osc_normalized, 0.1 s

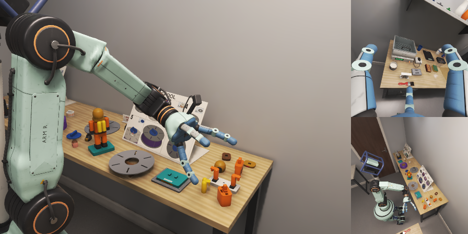R 325 -202 1188, 5 -95 -32, -99 0 -13, 142, tips 0 -82 147, 71 41 147, -71 41 147. Base. Camera -146 -611 1550, 60 70 -39, 76 -65 1

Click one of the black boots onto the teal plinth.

[0.000, 0.000, 0.000, 0.000, 0.000, 0.000, -1.00, 0.000, 0.000, 0.000, 0.000, 0.000, 0.000, 0.000, 0.000, 0.000, 0.118, 0.064, 0.036]
